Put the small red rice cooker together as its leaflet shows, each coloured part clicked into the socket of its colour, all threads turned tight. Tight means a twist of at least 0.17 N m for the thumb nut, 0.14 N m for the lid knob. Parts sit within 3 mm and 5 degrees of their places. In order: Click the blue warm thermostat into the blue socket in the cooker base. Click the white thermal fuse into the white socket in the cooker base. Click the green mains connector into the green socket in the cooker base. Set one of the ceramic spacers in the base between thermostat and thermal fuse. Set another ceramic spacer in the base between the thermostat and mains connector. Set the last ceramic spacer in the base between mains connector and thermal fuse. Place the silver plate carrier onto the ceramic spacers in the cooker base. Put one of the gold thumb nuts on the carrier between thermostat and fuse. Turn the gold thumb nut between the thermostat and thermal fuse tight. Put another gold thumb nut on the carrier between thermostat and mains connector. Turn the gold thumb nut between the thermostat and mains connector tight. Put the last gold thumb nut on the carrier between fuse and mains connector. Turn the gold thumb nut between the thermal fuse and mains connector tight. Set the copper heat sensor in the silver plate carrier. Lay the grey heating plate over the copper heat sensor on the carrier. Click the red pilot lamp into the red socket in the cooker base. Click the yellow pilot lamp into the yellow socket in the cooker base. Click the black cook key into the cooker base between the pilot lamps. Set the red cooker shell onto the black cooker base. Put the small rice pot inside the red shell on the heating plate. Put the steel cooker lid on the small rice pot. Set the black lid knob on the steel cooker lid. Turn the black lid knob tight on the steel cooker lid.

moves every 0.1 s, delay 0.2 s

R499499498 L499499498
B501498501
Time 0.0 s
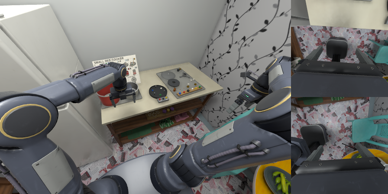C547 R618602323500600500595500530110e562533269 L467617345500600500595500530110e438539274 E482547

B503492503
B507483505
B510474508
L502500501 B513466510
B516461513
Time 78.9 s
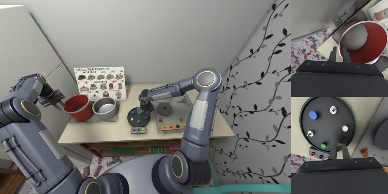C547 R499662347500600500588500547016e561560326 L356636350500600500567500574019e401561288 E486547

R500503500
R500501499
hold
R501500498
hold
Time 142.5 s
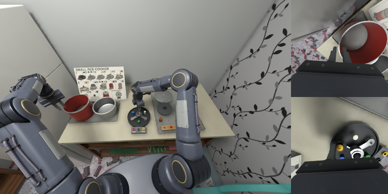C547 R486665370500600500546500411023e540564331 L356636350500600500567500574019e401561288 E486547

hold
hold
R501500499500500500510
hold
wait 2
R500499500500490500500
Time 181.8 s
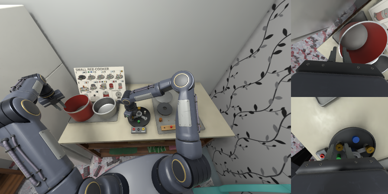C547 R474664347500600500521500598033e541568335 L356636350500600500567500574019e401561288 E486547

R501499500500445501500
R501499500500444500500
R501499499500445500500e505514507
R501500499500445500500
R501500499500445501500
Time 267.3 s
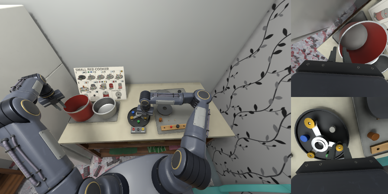C547 R499665347500600500598500480023e577602340 L356636350500600500567500574019e401561288 E486547

hold
hold
R501499500500501500516
hold
hold
hold
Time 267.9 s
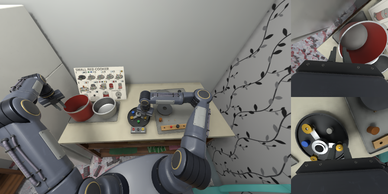C547 R499665347500600500593500464023e577601340 L356636350500600500567500574019e401561288 E486547

hold
hold
R500497499
R500489499
R507482499500497500500e506493496
R522480498500489500500e520493489
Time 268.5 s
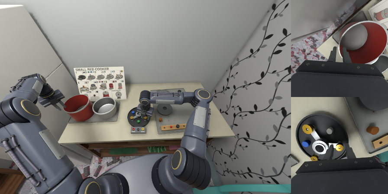C547 R499664347500600500593500463039e577600340 L356636350500600500567500574019e401561288 E486547

R535484498500482500500e532495482
R545490498500477500500e541497475
R547496498500476500500e541501472
R545499498500477500500e538504471
R536503498500481500500e528505476
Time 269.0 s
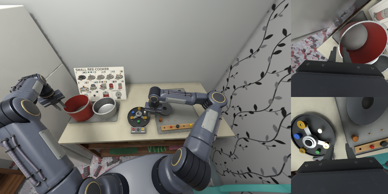C547 R512656347500600500599500487039e589597332 L356637350500600500567500574019e401561288 E486547

R523507498500488499500e517507486
R510508499500494499500
R504506499
R502503499
hold
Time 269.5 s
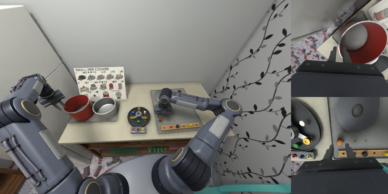C547 R528659346500600500599500516039e602600321 L356637350500600500567500574019e400561288 E486547

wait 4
R500499499
hold
hold
R499507499
R499515499
R499518499
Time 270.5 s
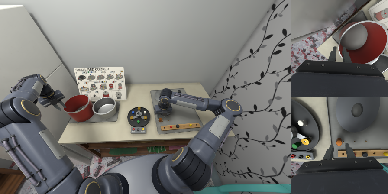C547 R529660346500600500599500516039e603600321 L356637350500600500567500574019e401561288 E486547

R500516499e500511502
R500509499e502510501
Re500504501
hold
hold
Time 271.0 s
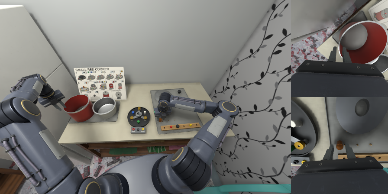C547 R528668346500600500599500516039e602605322 L356637350500600500567500574019e400561288 E486547

R500499499500500500462
hold
hold
hold
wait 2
R501497499
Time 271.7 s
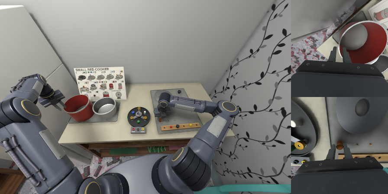C547 R528667346500600500599500516026e602605322 L356637350500600500567500574019e400561288 E486547

R501492499
R500485499
R498480500500499500500
R494474500500498500500e493489504
R487468502500496500500e489486508
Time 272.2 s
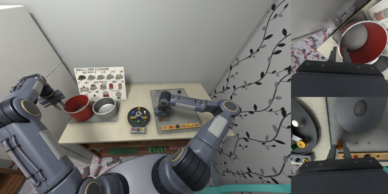C547 R528665346500600500599500516023e602603322 L356637350500600500567500574019e400561288 E486547

R477468504500494500500e479486516
R467475506500492500500e470490523
R459483507500489500500e464495527
R455491508500488500500e459500528
R455495508501488500500e457503526
